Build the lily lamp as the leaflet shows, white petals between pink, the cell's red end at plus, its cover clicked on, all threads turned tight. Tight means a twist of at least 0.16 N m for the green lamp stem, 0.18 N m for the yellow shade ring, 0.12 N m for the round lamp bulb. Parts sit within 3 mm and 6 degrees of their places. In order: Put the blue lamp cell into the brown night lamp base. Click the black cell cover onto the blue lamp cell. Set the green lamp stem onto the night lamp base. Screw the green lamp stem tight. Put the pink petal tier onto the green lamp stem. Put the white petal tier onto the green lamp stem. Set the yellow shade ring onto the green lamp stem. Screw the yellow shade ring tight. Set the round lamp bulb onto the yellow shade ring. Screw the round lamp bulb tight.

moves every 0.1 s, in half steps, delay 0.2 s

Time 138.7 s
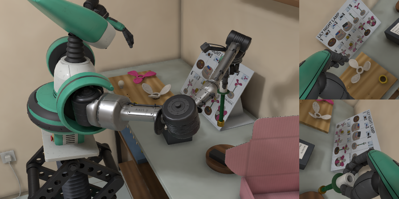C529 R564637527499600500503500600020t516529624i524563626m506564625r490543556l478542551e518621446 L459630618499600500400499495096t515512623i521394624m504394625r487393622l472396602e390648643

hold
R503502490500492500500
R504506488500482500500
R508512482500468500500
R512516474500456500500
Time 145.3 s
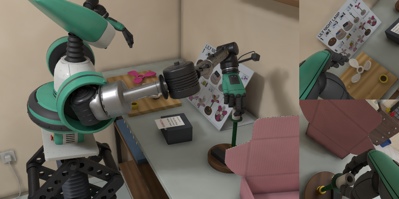C529 R574659512501600500509500400020t516528624i524562625m506563625r490543556l478542551e520606471 L459630620500600500400500495096t515512623i521394624m504394625r487393622l472396602e389648644

R497504497t499500499i500503500m500503500
Rt499499499i500503500m500504500
Rt498497499i500506500m500506500r500499502l500499501
Ri500506500r500498506l501498505
Rt498498500r500499504l500498504
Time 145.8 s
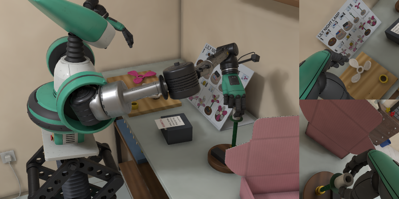C529 R574659512500600500509500400027t517523624i524565625m506566625r490543556l478542551e520607471 L458630620500600500400500495096t515512623i521394624m504394625r487393622l472396602e389648644

Rt499500500m500502500r501497504l501498504
Rt500501500r501498504l501499504
hold
Rr500500502
Rr499500502l500500502
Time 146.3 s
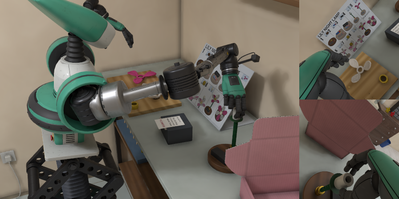C529 R574659512500600500509500400035t515521624i524571625m506571625r490539562l479539556e520607471 L458630620500600500400500495096t515512623i521394624m504394625r487393622l472396602e389648644

Rr499501501
R500498500500498500500r500501501
R506498504500482500500r500501501e496484499
R512500510500460500500e493476492
R510498509500432500500e489472464
R505500502501410502500e486478431
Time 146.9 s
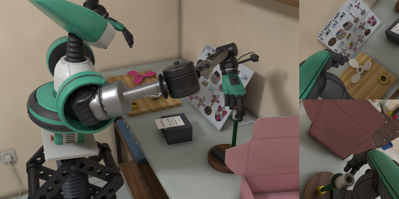C529 R575659512500600500517500401035t515522624i524571625m506572625r490540566l479539560e520606471 L459630620500600500400500495096t515512623i521394624m504394625r487393622l472396602e389648644

R502498499501394502500
R500500500501386502500
R500498500502382499500
R500498500503382501500
R498498501503382501500
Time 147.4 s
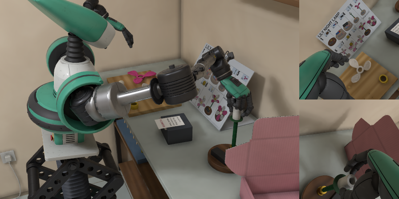C529 R576659514499600499585500447035t515522624i524571625m506572625r490540566l479539560e516602454 L458630619500600500400500495096t515512623i521394624m504394625r487393622l472396602e389648644

R498498501501384502500e467532420
R500498500503388501500
R501498502503394501500
R500500500503396501500
R500498500503396501500
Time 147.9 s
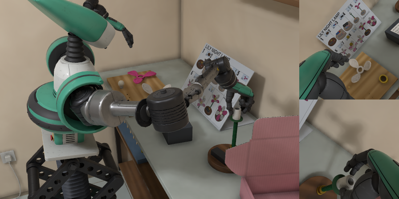C529 R575659514500600499591501542035t515522624i524571625m506572625r490540566l479539560e508609433 L458630619500600500400500495096t515512623i521394624m504394625r487393622l472396602e389648644

R502498499503396501500
R501498502503390503500e530538536
R501498502501384504500
R499500503501380504500
R499496503501382504500
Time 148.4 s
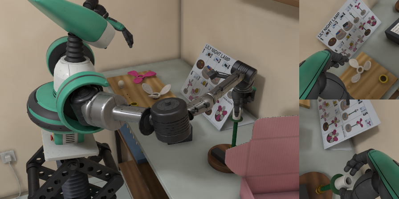C529 R575658514501600499522501598035t515522624i524571625m506572625r490540566l479539560e510617433 L458630619500600500400500495096t515512623i521394624m504394625r487393622l472396602e389648644

R496498501501388504500e544498620
R496496501501398504500
R497496499499420503500
R496498499499444503500
R496500499499472503500
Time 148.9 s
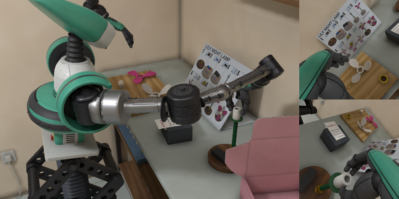C529 R576658514501600501434500575035t515522624i524571625m506572625r490540566l479539560e521619458 L459630620500600500400500495096t515512623i521394624m504394625r487393622l472396602e390648644

R497500499
hold
R500498500498500501500
hold
hold
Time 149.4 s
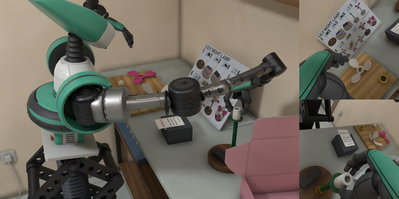C529 R575658514500600501422500562035t515522624i524571625m506572625r490540566l479539560e522619469 L458630619500600500400500495096t515512623i521394624m504394625r487393622l472396602e389648644

R499502496i500499500m500499500
R499502492t500506500i500495500m500494500
Rt500510500m500491500
Ri499495500m500496500
Rt500500501i499495500m500496500
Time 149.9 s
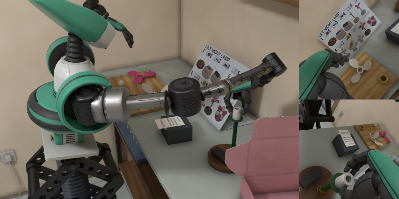C529 R575658513500600500422500562029t515525624i524569625m506568625r490540566l479539560e522619468 L458630620500600500400500495096t515512623i521394624m504394625r487393622l472396602e389648644

Rt500501500i499499500m500499500
Rt501508498i500497499m500495499r500500498l500500498
Rt501513496i500496498m500495498r500500497l501500497
Rm500496498
Rt501513497i499495499m500494498r500500497l501501497
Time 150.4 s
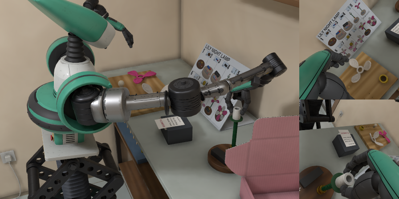C529 R575658513500600500422500562022t515528625i524565625m506564625r490540565l479539559e522619468 L458630620500600500400500495096t515512623i521394624m504394625r487393622l472396602e389648644

Rr500500497
R498498501500504500500l501500498
R498500501500520500500r500500497l500500498e497494467
R500500500500542500500
R499502498499570498500t501514496r500501497l500500498
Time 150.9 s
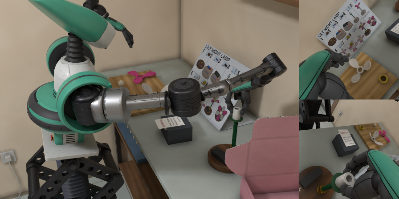C529 R575658513500600500425500566021t515528625i523564625m506563625r490540560l479539555e522619466 L459630620500600500400500495096t515512623i521394624m504394625r487393622l472396602e390648644

R500502500499594498500t502515496i499495499m500494498l500501498
R498502501501610497500r500501498e459498375
R498504501502616499500t502517495i499494498m500493497
R498504501502616499500t502518494m500492497r499501499l500501499
R501504502501614497500e454486427
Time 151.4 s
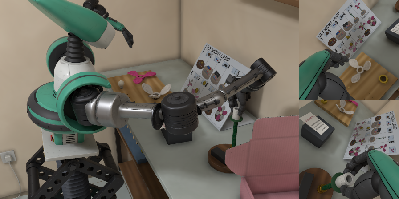C529 R575658513500600499484501599021t515528624i523564625m506563625r490541557l479541552e517619445 L458630619500600500400500495096t515512623i521394624m504394625r487393622l472396602e390648644

R501504502501610497500r500501499l500501499
R501504502501606497500
R503504501499604498500e490472495
R503504501497606499500t505518495m499492497r500501499
R503504501497610499500
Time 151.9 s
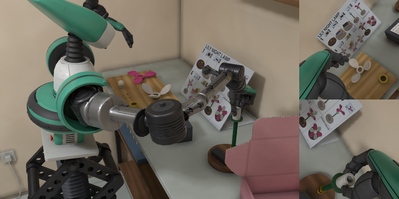C529 R575658513500600501576500564020t513528624i523563624m507563625r490542556l478542551e507614429 L458630619500600500400500495096t515512623i521394624m504394625r487393622l472396602e390648644

R503504501497616499500
R504502501497618499500e536468576
R504502501497620499500
R504502501497620497500e538474605
R504502501497620497500
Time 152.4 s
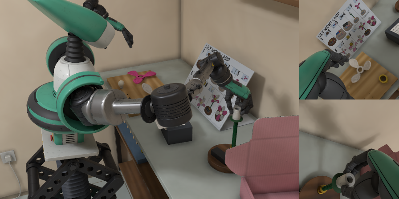C529 R575659513499600502599501483020t514528624i523563625m506563625r490543556l478542551e511608438 L458630619500600500400500495096t515512623i521394624m504394625r487393622l472396602e389648644

R504502501496618499500e529492615
R503504501496612501500e516482613
R503502501498600501500e504478600
R503500501497580499500
R504502501498554501500
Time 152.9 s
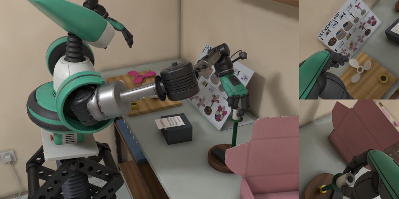C529 R575659513500600501540501408020t514529624i523563625m506564625r490543556l478542551e518603463 L458630619500600500400500495096t515512623i521394624m504394625r487393622l472396602e389648644

R504502499498526501500
R502502499
hold
hold
R504498501t504514496i500496499m500492497e498494507
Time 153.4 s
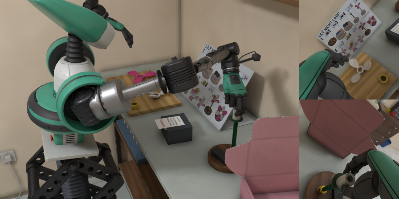C529 R575659513500600500509500400020t514529624i523563625m506564625r490543556l478542551e519603474 L458630620500600500400500495096t515512623i521394624m504394625r487393622l472396602e390648644

Rt501505499i500498500m500497499e496490506
R502496499t500499500i500501500m500501500
R502498499500498500500t500499500m500501500
R502498499500490500500t500498500i500502500m500502500e494486496
R502498499500476500500t500498500i500503500m500502500e494480489
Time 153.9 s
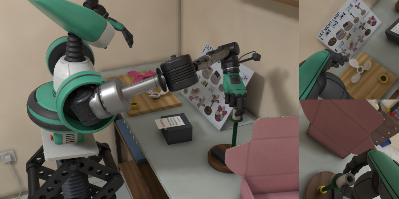C529 R575659513500600500509500400022t514528624i524564625m506565625r490543556l478542551e519602474 L458630620500600500400500495096t515512623i521394624m504394625r487393622l472396602e389648643

R500498500498450501500t500495500i500505500m500505500r500500501l500500501
R499498498501424502500r500499504l500498504
R499500498501404502500t501497500i500504500r500497505l500499503
R499498498501394502500r500498506l501498505
R500500500500388500500l500500503
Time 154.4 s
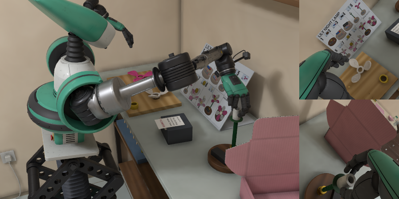C529 R575659513500600500547500412032t514523624i524569625m506571625r490542558l478541553e517598468 L458630620500600500400500495096t515512623i521394624m504394625r487393622l472396602e389648644

R500500500500386500500l500500503
R498500501500386500500r500500502l500500502e468522399
R497500499501388502500r500500502
R497500499501388502500r500500502
R499500498503388501500r500500502l501500501e476540439
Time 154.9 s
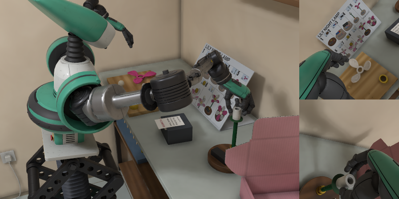C529 R575659513500600499599500489034t515523624i524571625m506571625r490540563l478540558e511600443 L458630619500600500400500495096t515512623i521394624m504394625r487393622l472396602e389648644

R501502497503392501500
R502500499503398503500
R502500499501400504500l500499501
R502500499503402501500e522544513 Le500502500
R502500499503398501500
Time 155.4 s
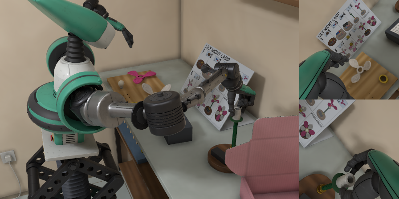C529 R575659513500600499568500573034t515523624i524571625m506571625r490540566l479540559e506609430 L458630619500600500400500495096t515512623i521394624m504394625r487393622l472396602e390648644

R499500498501394504500
R500498500501388504500
R501500502501386504500
R499500503501388504500e544504616
R499500503499398504500
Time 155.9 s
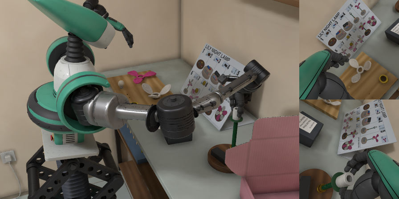C529 R575658512501600500485500599034t515523624i524571625m506571625r490540566l479539560e514617439 L458630619500600500400500495096t515512623i521394624m504394625r487393622l472396602e390648644

R498496501499416503500
R498498501499442503500
R497498499498466501500
hold
R498500501498496501500
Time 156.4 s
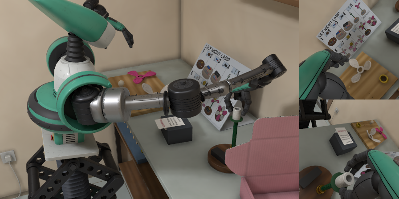C529 R575659513500600501424500565034t515523624i524571625m506571625r490540566l479539560e522618465 L459630620500600500400500495096t515512623i521394624m504394625r487393622l472396602e390648644

R500500500
hold
Rt500502500i500499500m500498500
Rt500504500i500494500m500495500
Rt500504500i500491500
Rt500504500i500497500m500495500
